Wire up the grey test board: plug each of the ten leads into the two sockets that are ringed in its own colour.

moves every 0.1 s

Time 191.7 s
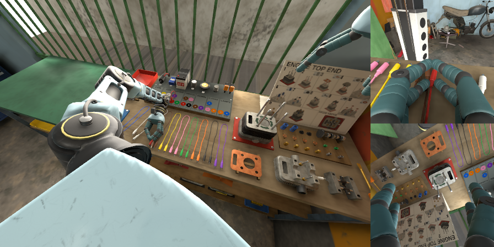C554 R585542318500600500426500567112t519434631i519566631m481566631r481434631e568514248 L455637329483525405402500518000t519505632i519494633m481489630r481511631e438565338 E543554

hold
L499502499i500512494
L499501499t500494497i500511495m500507498r500493498
L499499499t500499498i500504497m500503499r500497499
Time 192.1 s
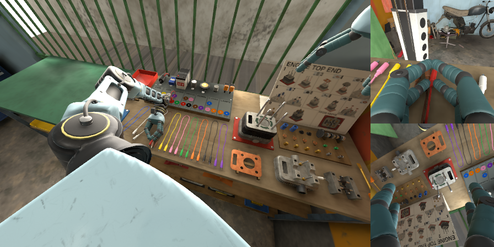C554 R585542318500600500426500567112t519434631i519566631m481566631r481434631e568514249 L454637329483525405402500517000t519505632i519494632m481489631r481509630e438566338 E543554

L499496499t500506499i500496498m500499500r500502500
L499494498t500507500i500493499m500498501r500504501
L501493499501504500500t500506500r500504501
L502494500501511500500t500503500m500498500
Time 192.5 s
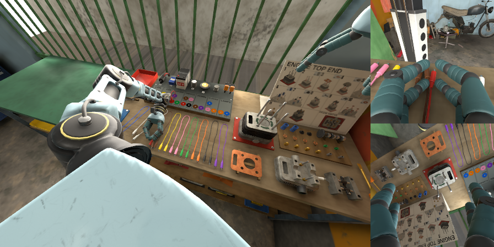C554 R585542318500600500426500567112t519434631i519566631m481566631r481434631e568514248 L455636329482526405402500518007t519512631i519489631m481488631r481512631e437564338 E543554

L503498500500514500500m500499500r500501500
L502503500500511501500
L502505499
L500504499
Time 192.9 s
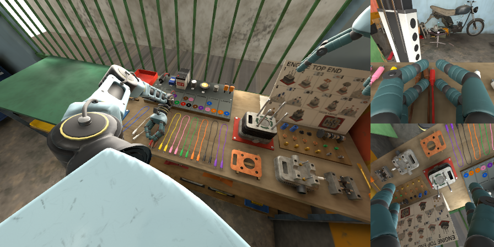C554 R585542318500600500426500567112t519434631i519566631m481566631r481434631e568514248 L455637329470526408405500531010t519513631i519487631m481487631r481513631e440565339 E543554

hold
hold
Lt500495500i500506500m500505500r500495500
hold
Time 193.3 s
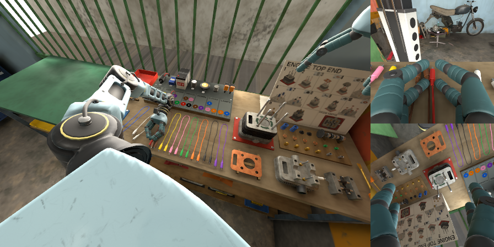C554 R585542318500600500426500567112t519434631i519566631m481566631r481434631e568513248 L455637330470526408405500531005t519510631i519489631m481488631r481511631e441565339 E543554

Lt500495500i500506500m500505500r500495500
Lt500495500i500506500m500506500r500495500
L499501498t500495500i500506500m500504500r500500499
L500502498t500494500i500506500m500502499
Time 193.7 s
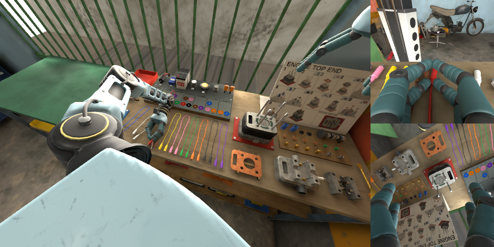C554 R585542318500600500426500567112t519434631i519566631m481566631r481434631e568514248 L455637330470526408405500531000t519506632i519493633m481490633r481510632e441565339 E543554

Lt500497499i500504498m500505498r500497499
Lt500494497i500509495m500510496r500490497
L499502499t500491495i500515493m500515494r500485495
Lt500490495i500517492m500517493r500483493
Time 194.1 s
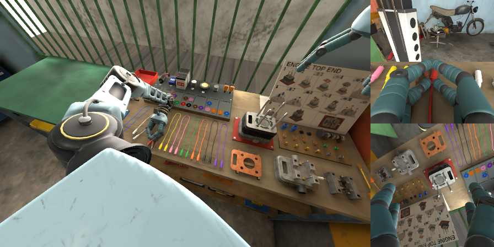C554 R585542318500600500426500567112t519434631i519566631m481566631r481434631e568514248 L455637330470526408405500531000t519505632i519494632m481491632r481508632e441566339 E543554

Lt500490495i500517492m500517492
hold
hold
hold
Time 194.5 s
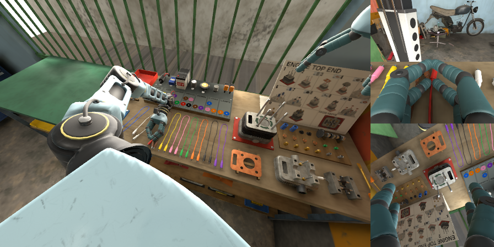C554 R585542318500600500426500567112t519434631i519566631m481566631r481434631e567514249 L455637330470525408405500531000t519505631i519494632m481491632r481508632e441566339 E543554

hold
L499494499
L500485500502500499500t500491496i500515493m500516493r500486494e493487502
L506469508508500497500t500492496i500514493m500515493r500487494
